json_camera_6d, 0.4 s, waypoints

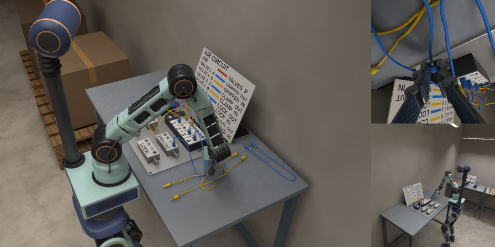R 110 140 1648, -8 11 99, -99 6 -8, 13. Base. Camera 1161, 1 -79 -61
{"arm": {"position": [0.110, 0.140, 1.648], "rotation": [0.064, 0.993, -0.103, -0.995, 0.055, -0.083], "gripper": 0.013}, "base": [0.000, 0.000, 0.000]}

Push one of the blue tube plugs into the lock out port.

{"arm": {"position": [0.085, 0.076, 1.576], "rotation": [0.205, 0.885, -0.419, -0.972, 0.132, -0.196], "gripper": 0.000}, "base": [0.000, 0.000, 0.000]}
